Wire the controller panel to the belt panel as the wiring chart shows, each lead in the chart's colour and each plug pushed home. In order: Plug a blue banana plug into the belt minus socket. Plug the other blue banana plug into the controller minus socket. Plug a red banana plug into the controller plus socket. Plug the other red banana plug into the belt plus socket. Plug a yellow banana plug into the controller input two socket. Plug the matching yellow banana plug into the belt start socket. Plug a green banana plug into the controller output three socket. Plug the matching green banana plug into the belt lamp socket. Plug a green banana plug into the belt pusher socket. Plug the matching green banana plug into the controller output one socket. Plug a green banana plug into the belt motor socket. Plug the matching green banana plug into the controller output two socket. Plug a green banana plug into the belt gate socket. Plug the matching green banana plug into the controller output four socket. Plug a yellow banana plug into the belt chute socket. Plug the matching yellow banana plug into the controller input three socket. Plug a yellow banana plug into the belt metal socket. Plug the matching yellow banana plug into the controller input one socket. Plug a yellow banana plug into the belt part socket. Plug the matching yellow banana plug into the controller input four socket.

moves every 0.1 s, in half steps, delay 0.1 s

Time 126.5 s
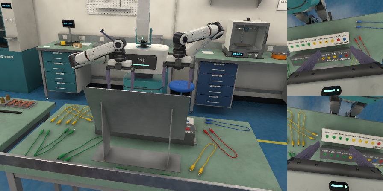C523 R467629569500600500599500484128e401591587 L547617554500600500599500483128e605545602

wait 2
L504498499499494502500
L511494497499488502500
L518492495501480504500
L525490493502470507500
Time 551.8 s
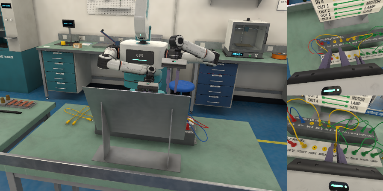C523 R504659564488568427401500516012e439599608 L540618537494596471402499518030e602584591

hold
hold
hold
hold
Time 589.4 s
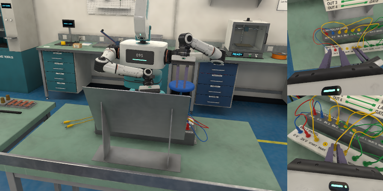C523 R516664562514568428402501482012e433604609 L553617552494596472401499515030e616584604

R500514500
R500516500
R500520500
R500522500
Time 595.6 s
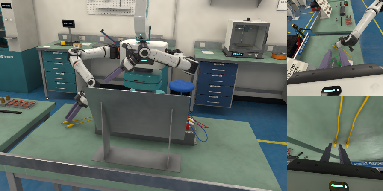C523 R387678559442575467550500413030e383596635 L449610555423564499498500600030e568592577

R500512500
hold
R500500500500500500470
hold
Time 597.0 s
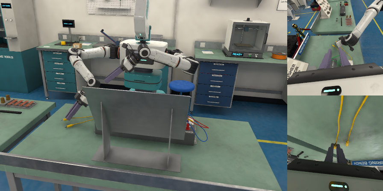C523 R387673559442574466550499414013e382594636 L449610555423564499498500600030e568593577

R508384523486494511500
R509380528484492512500
R509380528483492514500 L499500504500500500540
R509378528483492514500 L497500518500500500540
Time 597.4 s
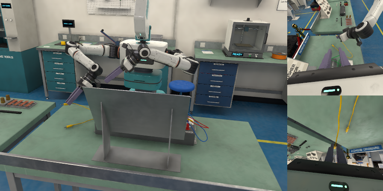C523 R389649564440566455556494417013e377585645 L449610555423564499498500600030e568593577

R511376528481492513500 L491500537500500500540
R511378528481492513500 L485498566500500500540
R511378528483492514500 L479500592500502500540
R511376528483492514500e495462544 L478500604500502500540
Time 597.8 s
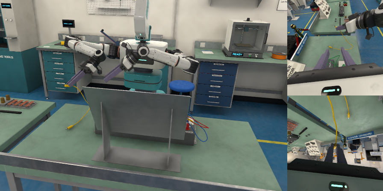C523 R391622570438553442562489422013e374577655 L447610563423564499498500600062e569591577

R511376528483492514500e497462545 L479500600501500498539
R509380526484492512500e501468540 L483498578
R507386519487494509500 L489498551
R503390511 L495502524
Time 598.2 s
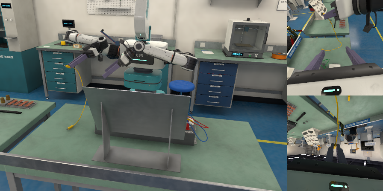C523 R393592577438538432569485429013e374568666 L442610585424564499499500600109e565587577

R501394504497500503500
R502404501
R500418500
R500436500
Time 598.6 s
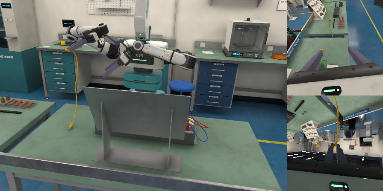C523 R394572578438535430570485430013e376563667 L442610587424564499499500600109e565586577

R500454500
R500464500
R500470500
R500472500e507486506
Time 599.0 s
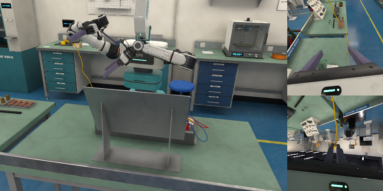C523 R394561578437535430570485430013e378559667 L442610587424564499499500600109e565586577

R500470500
R500464500
R500456500
R500444500
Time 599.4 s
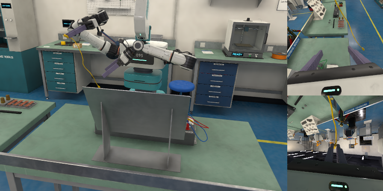C523 R394554578437535430570485430013e380556668 L442610587424564499499500600109e565586577

R500434500
R500428500
R500432500
R500448500
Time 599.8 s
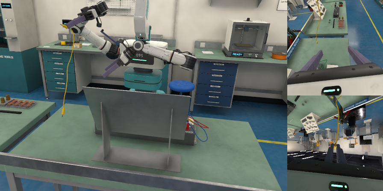C523 R393538578438536431570485430013e385549666 L442610587424564499499500600109e565586577

R500466500
R500482500
hold
R500498500
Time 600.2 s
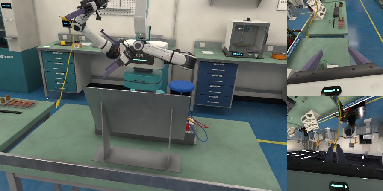C523 R394532578437535430570485430013e387547666 L442610587424564499499500600109e565586577

hold
hold
hold
hold
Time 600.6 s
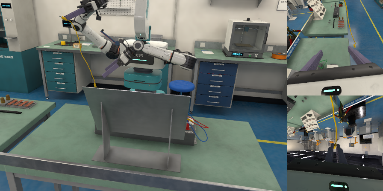C523 R393531578437535430570485430013e387547666 L442610587424564499499500600109e565586577

hold
hold
hold
hold
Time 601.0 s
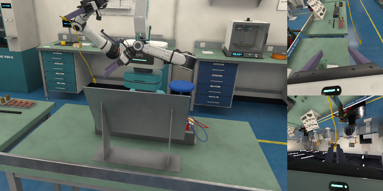C523 R393532578437535430570485430013e387547666 L442610587424564499499500600109e565586577

hold
hold
hold
hold
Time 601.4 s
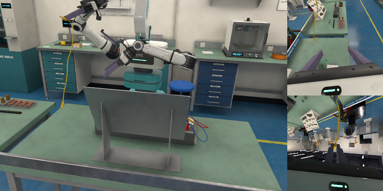C523 R393532578437535430570485430013e387547666 L442610587424564499499500600109e565586577

hold
hold
hold
hold
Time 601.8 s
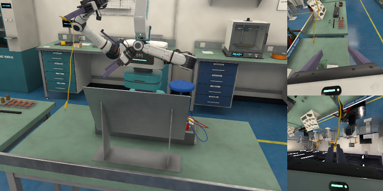C523 R393532578437535430570485430013e387547666 L442610587424564499499500600109e565586577

hold
hold
hold
hold
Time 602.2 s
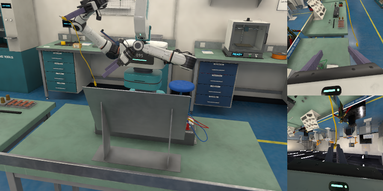C523 R393532578437535430570485430013e387547666 L442610587424564499499500600109e565586577

hold
hold
hold
hold
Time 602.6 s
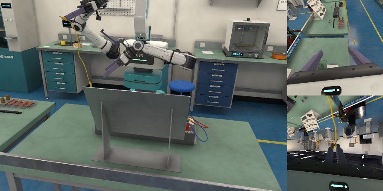C523 R393532578437535430570485430013e387547666 L442610587424564499499500600109e565586577

hold
hold
hold
hold
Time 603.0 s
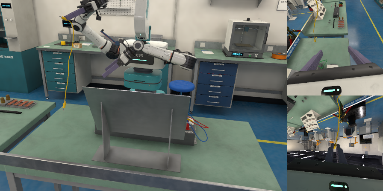C523 R393532578437535430570485430013e387547666 L442610587424564499499500600109e565586577

hold
hold
hold
hold
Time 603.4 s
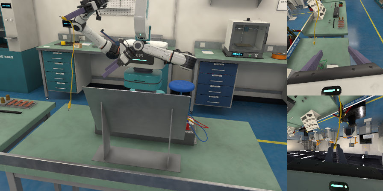C523 R393532578437535430570485430013e387547666 L442610587424564499499500600109e565586577

hold
hold
hold
hold
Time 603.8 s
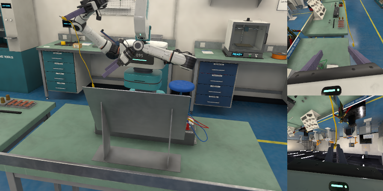C523 R393532578437535430570485430013e387547666 L442610587424564499499500600109e565586577

hold
hold
hold
hold
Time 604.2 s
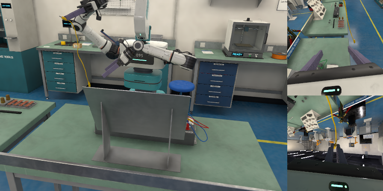C523 R393532578437535430570485430013e387547666 L442610587424564499499500600109e565586577

hold
hold
hold
hold
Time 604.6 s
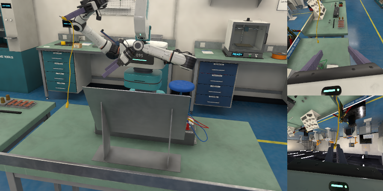C523 R393532578437535430570485430013e387547666 L442610587424564499499500600109e565586577

hold
hold
hold
hold
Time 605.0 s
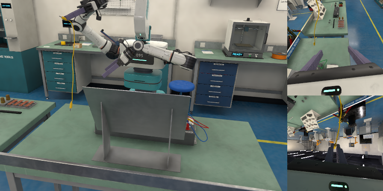C523 R393532578437535430570485430013e387547666 L442610587424564499499500600109e565586577

hold
hold
hold
hold
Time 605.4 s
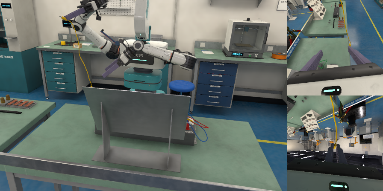C523 R393532578437535430570485430013e387547666 L442610587424564499499500600109e565586577

hold
hold
hold
hold
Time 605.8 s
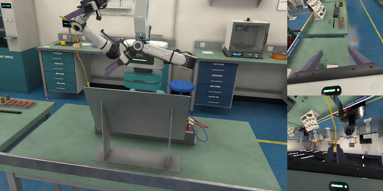C523 R393532578437535430570485430013e387547666 L442610587424564499499500600109e565586577

hold
hold
hold
hold
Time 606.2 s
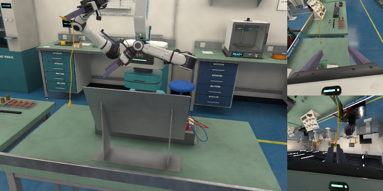C523 R393532578437535430570485430013e387547666 L442610587424564499499500600109e565586577

hold
hold
hold
hold
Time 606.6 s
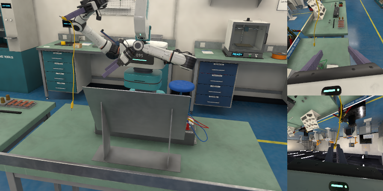C523 R393532578437535430570485430013e387547666 L442610587424564499499500600109e565586577

hold
hold
hold
L485494494500508500500
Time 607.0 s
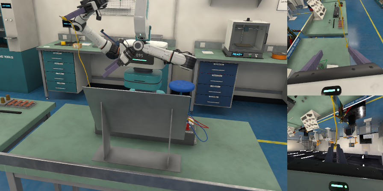C523 R393532578437535430570485430013e387547666 L442610587424564499499500600109e565586577

L466486488499516502500
L440478478500526500500
L419472472500534500500
L405478483501532502500
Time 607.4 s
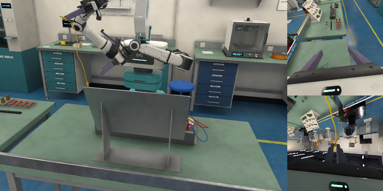C523 R394531578437535430570485430013e387547666 L435607584424564508511500599109e557588577

L401484498499522502500
L400490512498510501500
L403494526498502501500
L410498530
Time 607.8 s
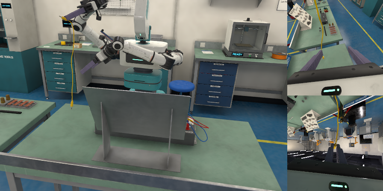C523 R393532578437535430570485430013e387547666 L413603583427564523529499596109e531587582

R500500500500498500500 L421502529499498502460
L448504528498498501460
L476506531498498501460
L497508532
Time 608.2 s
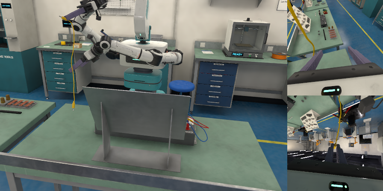C523 R393532578438535430570485430013e387548666 L397604590427564523529499596109e516585590

L509512534500500500460
L511514534500500500460
L510518530502500501460
L508528521502500501460
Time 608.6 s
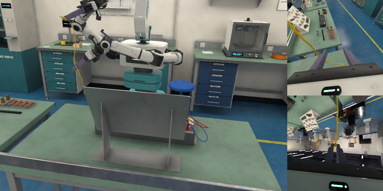C523 R393532578438535430570485430013e387548666 L398607598426564522529500596069e519587587

L507540510500500500460
L505550506501500498472
L504554501
L504558499500500500500
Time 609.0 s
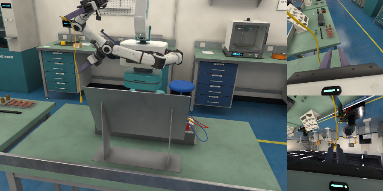C523 R393532578438535430570485430013e387548666 L399614600426564522528500596029e521590586

L504556499
L504556499
R500500500 L504556499
L504556501
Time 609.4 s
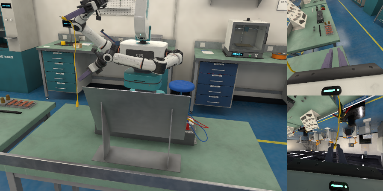C523 R393532578438535430570485430013e387548666 L400628600426564522528500596020e524599584

L504556501500500500518
L504552495
L501542490
L499532481
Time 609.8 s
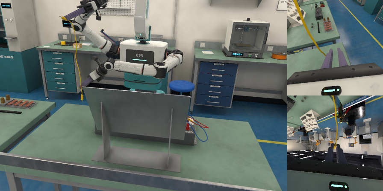C523 R393532578438535430570485430013e387548666 L401639600426564522528500596021e525603583

L495520474
L494510469
L494506469
L496504472
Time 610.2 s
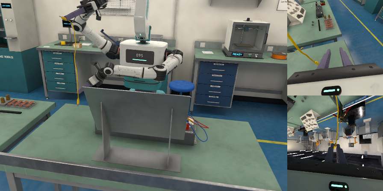C523 R393532578438535430570485430013e387548666 L400644595426564522528500596038e524607584

L497502476
L497502480
L499502483
L500500487
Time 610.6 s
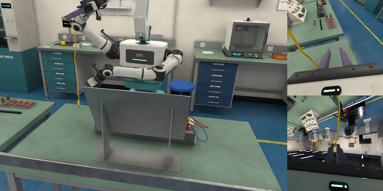C523 R393532578438535430570485430013e387548666 L399645589426564522528500596038e523608585

L498500491
L499500496
hold
hold
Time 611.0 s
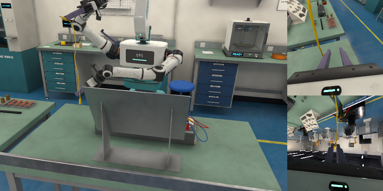C523 R393532578438535430570485430013e387548666 L399645587426564522528500596038e523608585

hold
hold
hold
hold
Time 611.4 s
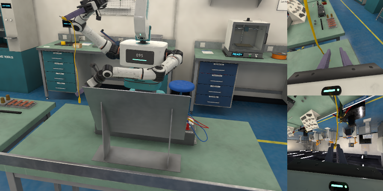C523 R393532578438535430570485430013e387548666 L399645587426564522528500596038e523608585

hold
hold
hold
hold
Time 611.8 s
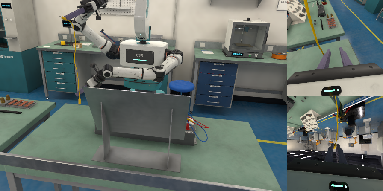C523 R393532578438535430570485430013e387548666 L399645587426564522528500596038e523608585

hold
hold
hold
hold
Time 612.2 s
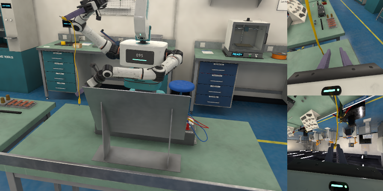C523 R393532578438535430570485430013e387548666 L399645587426564522528500596038e523608585

hold
hold
hold
hold
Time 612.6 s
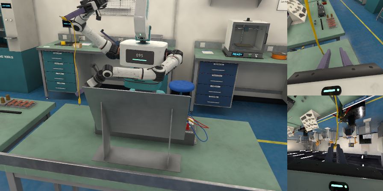C523 R393532578438535430570485430013e387548666 L399645587426564522528500596038e523608585

hold
hold
hold
hold
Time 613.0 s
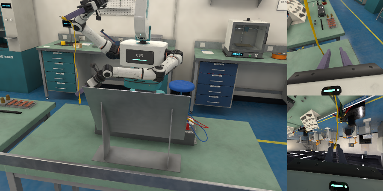C523 R393532578438535430570485430013e387548666 L399645587426564522528500596038e523608585

hold
hold
hold
L511486497500496500540
